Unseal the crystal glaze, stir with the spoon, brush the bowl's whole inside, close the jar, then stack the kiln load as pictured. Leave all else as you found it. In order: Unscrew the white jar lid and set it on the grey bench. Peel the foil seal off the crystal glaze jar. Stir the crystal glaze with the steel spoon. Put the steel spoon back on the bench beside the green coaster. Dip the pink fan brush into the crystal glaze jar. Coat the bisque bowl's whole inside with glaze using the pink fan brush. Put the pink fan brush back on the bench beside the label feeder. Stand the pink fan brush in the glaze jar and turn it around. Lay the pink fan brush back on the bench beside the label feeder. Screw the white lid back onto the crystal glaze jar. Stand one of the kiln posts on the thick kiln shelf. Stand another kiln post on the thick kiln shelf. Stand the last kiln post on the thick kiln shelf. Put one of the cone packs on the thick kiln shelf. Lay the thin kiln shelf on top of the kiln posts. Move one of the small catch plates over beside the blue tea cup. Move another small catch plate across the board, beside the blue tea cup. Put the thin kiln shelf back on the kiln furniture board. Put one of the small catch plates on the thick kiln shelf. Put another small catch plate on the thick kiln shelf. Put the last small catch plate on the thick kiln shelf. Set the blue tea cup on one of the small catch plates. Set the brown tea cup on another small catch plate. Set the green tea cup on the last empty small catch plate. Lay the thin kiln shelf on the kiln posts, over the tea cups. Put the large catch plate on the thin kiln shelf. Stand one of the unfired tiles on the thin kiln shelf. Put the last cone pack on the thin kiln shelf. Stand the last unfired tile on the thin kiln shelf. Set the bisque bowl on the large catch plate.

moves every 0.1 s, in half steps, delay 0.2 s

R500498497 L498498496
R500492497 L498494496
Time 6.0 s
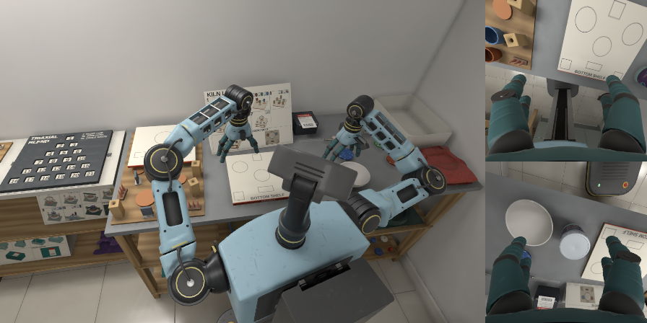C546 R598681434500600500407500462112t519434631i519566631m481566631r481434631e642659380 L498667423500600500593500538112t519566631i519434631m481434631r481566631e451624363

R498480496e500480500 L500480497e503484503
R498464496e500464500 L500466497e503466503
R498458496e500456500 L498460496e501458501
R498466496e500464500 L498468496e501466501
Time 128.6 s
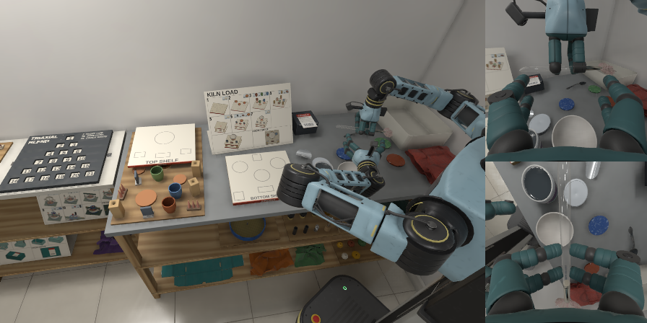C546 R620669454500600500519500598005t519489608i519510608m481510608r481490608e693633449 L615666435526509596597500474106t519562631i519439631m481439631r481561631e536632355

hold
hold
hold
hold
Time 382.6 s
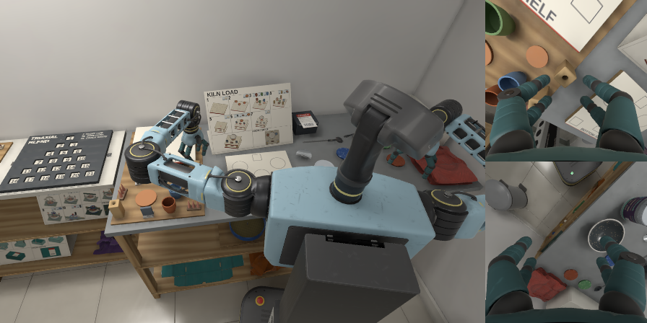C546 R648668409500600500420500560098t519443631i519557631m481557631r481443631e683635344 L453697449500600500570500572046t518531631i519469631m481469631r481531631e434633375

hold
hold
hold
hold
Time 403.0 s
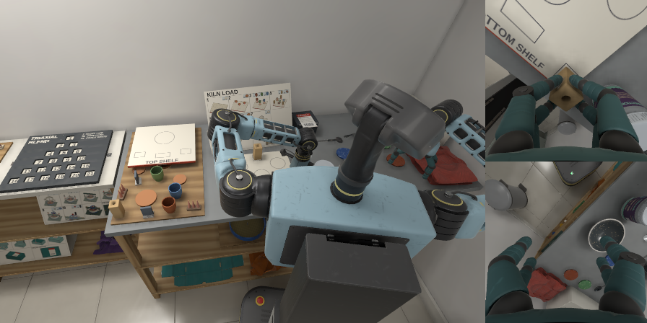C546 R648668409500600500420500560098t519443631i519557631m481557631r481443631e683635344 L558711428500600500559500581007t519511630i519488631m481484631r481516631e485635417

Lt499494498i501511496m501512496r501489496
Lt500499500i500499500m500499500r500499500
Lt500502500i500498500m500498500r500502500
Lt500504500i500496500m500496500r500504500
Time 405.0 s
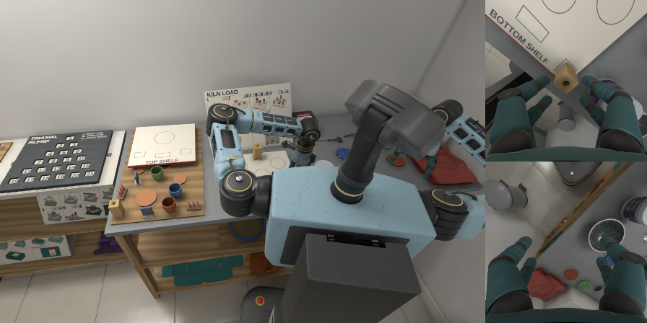C546 R648668409500600500420500560098t519443631i519557631m481557631r481443631e683635344 L559700428500600500559500581044t518530631i519470631m481470631r481530631e484630417

hold
hold
hold
L450490490500494500500t500501500i500499500m500499500r500501500
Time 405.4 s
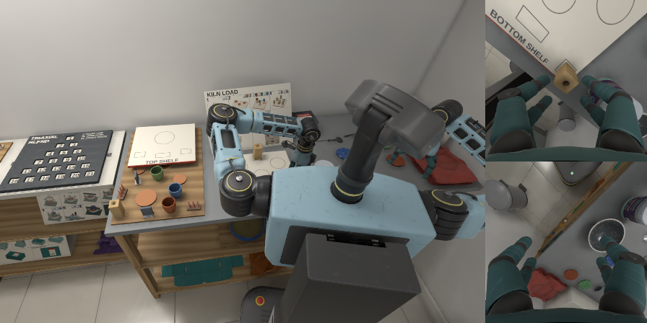C546 R648668409500600500420500560098t519443631i519557631m481557631r481443631e683635344 L559700428500600500559500581044t518530631i519470631m481470631r481530631e484630417

L401482481500486500500
L367478475500476500500
L358482472500468500500e373486438
L358488472499462501500
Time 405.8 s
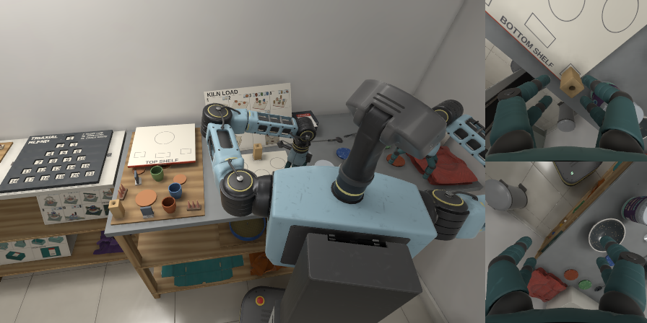C546 R649669409500600500420500560098t519443631i519557631m481557631r481443631e683635344 L548698426500600501555499584045t518531631i519469631m481469631r481531631e470629412

L360490474499460501500
L361492472499460501500
L361494472499462501500
L360494474497462503500
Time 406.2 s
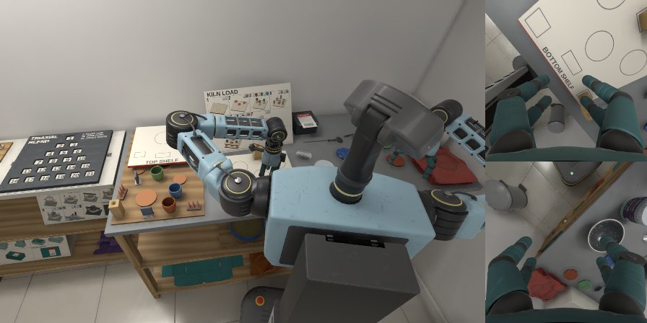C546 R648668409500600500420500560098t519443631i519557631m481557631r481443631e683635344 L523696421501600501534499594046t518531631i519469631m481469631r481531631e448629396

L358496472497460503500
L360496474499460501500
L361496472499460501500
L361498472500460503500
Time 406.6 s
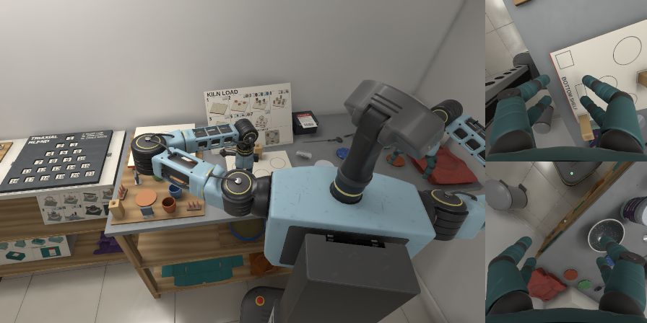C546 R648668409500600500420500560098t519443631i519557631m481557631r481443631e683635344 L498695417501600501511499599046t518531631i519469631m481469631r481531631e433633371

L358498472499460504500e489528369
L358498472497460503500e499526381
L360500474499462501500e509524398
L361500472499462501500e514520413
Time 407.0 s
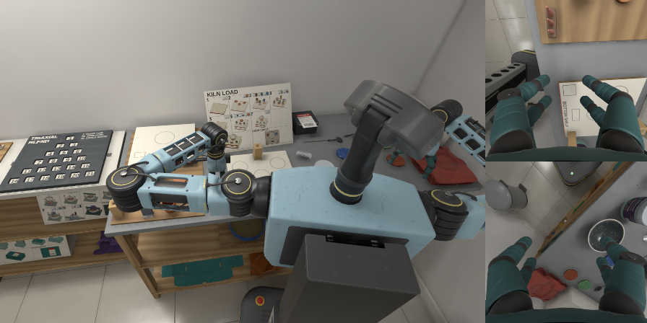C546 R648668409500600500420500560098t519443631i519557631m481557631r481443631e683635345 L473695412501600501486499599046t518531631i519469631m481469631r481531631e430638346

L361500472500460503500e516516428
L361500472500460503500e515512444
L358500472500460503500e513506455
L358500472499460501500e510504468
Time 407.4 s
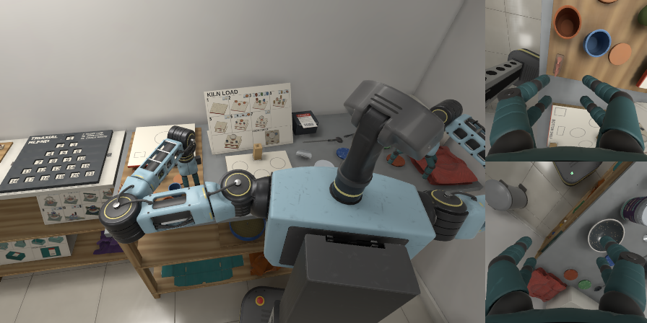C546 R648668409500600500420500560098t519443631i519557631m481557631r481443631e683635345 L445695407501600501459500591046t518531631i519469631m481469631r481531631e432641331

L358502472499460501500e505502486
L358502472499460504500e501500496
L360502474499460504500e499502504
L361504472500460503500
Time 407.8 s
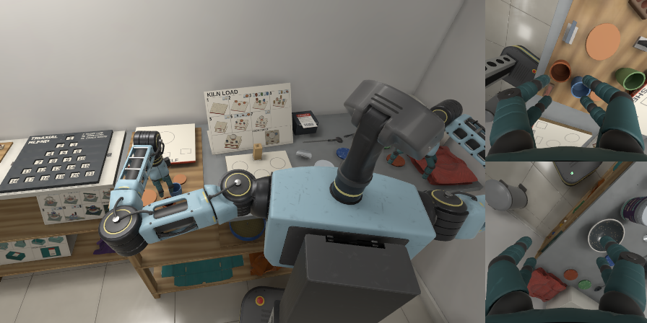C546 R648668409500600500420500560098t519443631i519557631m481557631r481443631e683635345 L419695403502600500438501579046t518531631i519469631m481469631r481531631e433642328

L361506472500462503500
L361508472500468503500
L370510475499476504500e488492546
L410508481e492498536
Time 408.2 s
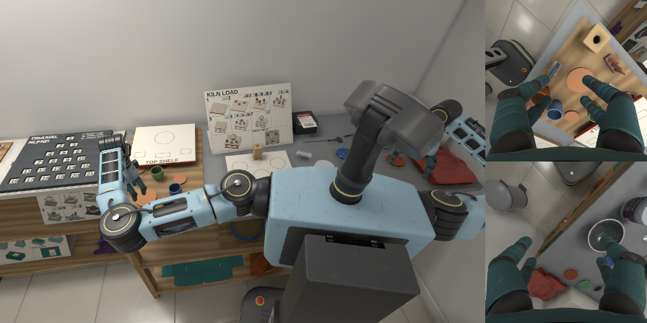C546 R648668409500600500420500560098t519443631i519557631m481557631r481443631e683635345 L397696399502600500423501564046t518531631i519469631m481469631r481531631e432640332

L456502490
L487498496502498504500
hold
hold
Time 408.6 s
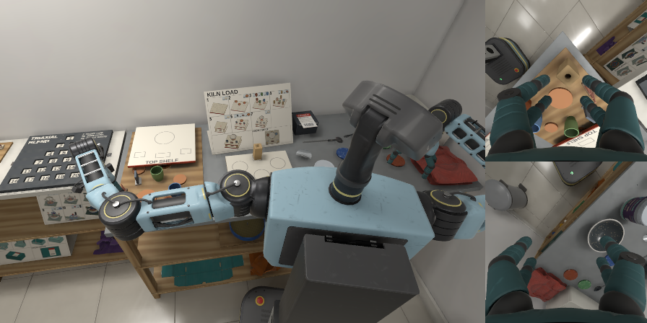C546 R648668409500600500420500560098t519443631i519557631m481557631r481443631e683635345 L382698396501600500418501558046t518531631i519469631m481469631r481531631e431640337

hold
hold
L503498497
hold
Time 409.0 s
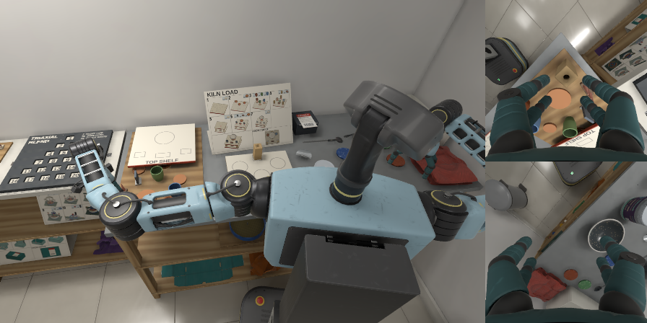C546 R648668409500600500420500560098t519443631i519557631m481557631r481443631e683635345 L382698396500600500418500557046t518531631i519469631m481469631r481531631e431640337

L504498498
hold
hold
hold
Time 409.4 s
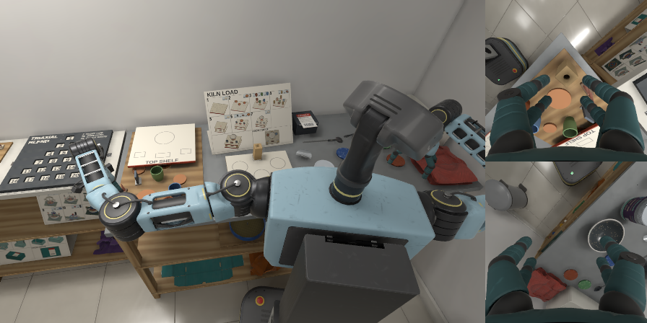C546 R648668409500600500420500560098t519443631i519557631m481557631r481443631e683635345 L383697396500600500418500557046t518531631i519469631m481469631r481531631e431640337

hold
hold
hold
hold
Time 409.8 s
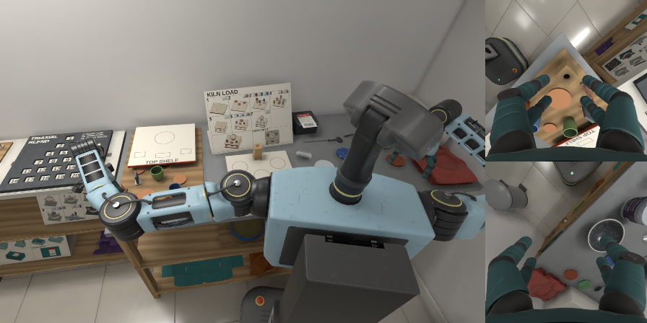C546 R648668409500600500420500560098t519443631i519557631m481557631r481443631e683635345 L383698396500600500418500557046t518531631i519469631m481469631r481531631e431640337

hold
hold
L497522495500498500500
L494546492
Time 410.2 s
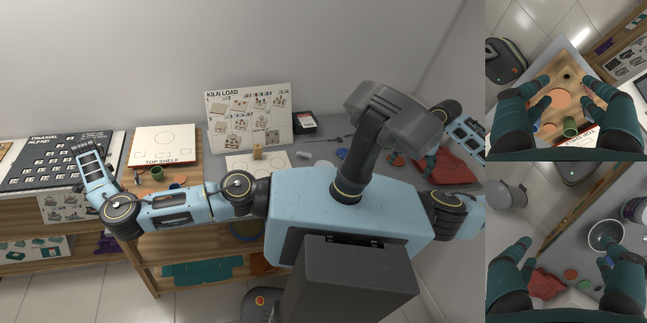C546 R648668409500600500420500560098t519443631i519557631m481557631r481443631e683635345 L383698396500600500418500557046t518531631i519469631m481469631r481531631e431640337

L494562492500498500500
L495564493500498500500
L498554496
L500540497e502508504
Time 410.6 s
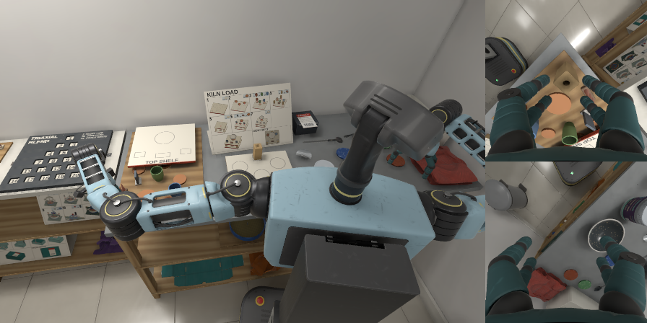C546 R648668409500600500420500560098t519443631i519557631m481557631r481443631e683635345 L382706396500600500417500556046t518531631i519469631m481469631r481531631e431641338

L503522497e500512503
Le501506499
hold
hold
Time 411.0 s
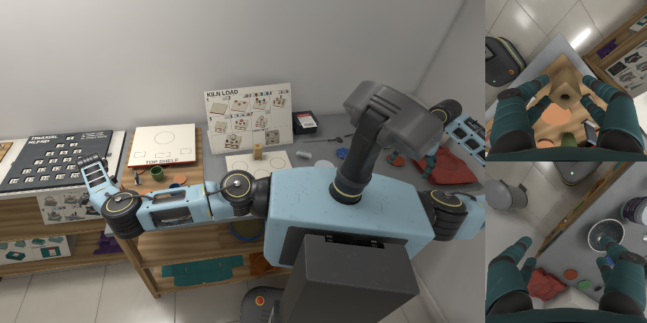C546 R648668409500600500420500560098t519443631i519557631m481557631r481443631e683635345 L381713395500600500417500556046t518531631i519469631m481469631r481531631e431642339

hold
Lt500496500i500505500m500505500r500495500
hold
Lt500495500i500505500m500505500r500495500
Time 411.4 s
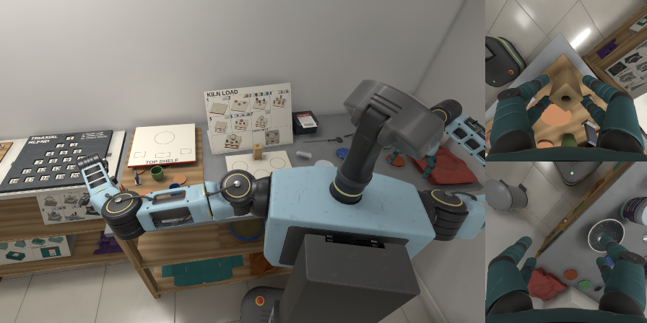C546 R648668409500600500420500560098t519443631i519557631m481557631r481443631e683635345 L381713395500600500417500556045t518530631i519469631m481470631r481530631e431642339

Lt500496500i500505500m500505500r500495500
Lt500496500i500505500m500505500r500495500
Lt500496500i500505500m500505500r500495500
Lt500496500i500505500m500505500r500495500
